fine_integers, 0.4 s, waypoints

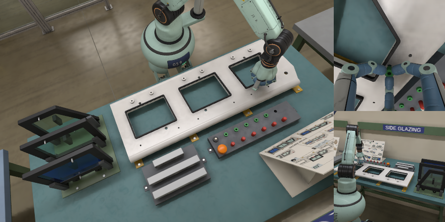R 464 196 62, 0 0 -100, 100 -3 0, 13, tips 0 -15 132, 12 7 132, -13 7 131. Base. Camera 809 -328 866, -46 11 -88, 43 90 -11
46355,19570,6243,-22478,-21917,30,1285,0,-1475,13150,1219,669,13153,-1263,737,13149,0,0,0

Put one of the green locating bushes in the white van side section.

46355,19570,5643,-22412,-22039,50,0,0,-1181,12976,676,435,12787,-804,481,12817,0,-2,0
